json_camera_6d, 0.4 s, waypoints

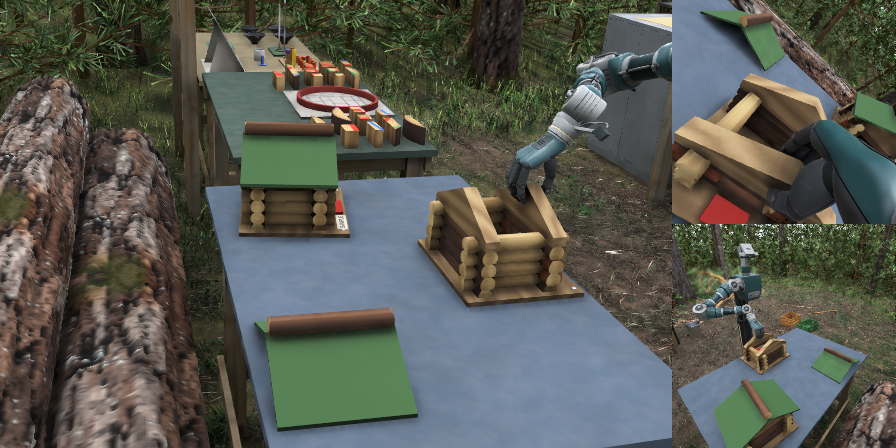R 431 -61 1690, -4 91 42, -96 8 -27, 31, tips 15 22 125, 21 68 126, 4 68 126, -13 68 121, -28 67 110. Base. Camera 789, 4 -91 -41
{"arm": {"position": [0.431, -0.061, 1.690], "rotation": [0.283, 0.409, -0.867, -0.958, 0.082, -0.274], "gripper": 0.031, "thumb": [0.015, 0.022, 0.125], "index": [0.021, 0.068, 0.126], "middle": [0.004, 0.068, 0.126], "ring": [-0.013, 0.068, 0.121], "little": [-0.028, 0.067, 0.110]}, "base": [0.000, 0.000, 0.000]}

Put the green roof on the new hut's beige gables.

{"arm": {"position": [0.431, -0.061, 1.690], "rotation": [0.283, 0.409, -0.867, -0.958, 0.083, -0.274], "gripper": 0.050, "thumb": [0.015, 0.014, 0.125], "index": [0.021, 0.079, 0.126], "middle": [0.004, 0.079, 0.126], "ring": [-0.013, 0.079, 0.121], "little": [-0.028, 0.081, 0.109]}, "base": [0.000, 0.000, 0.000]}
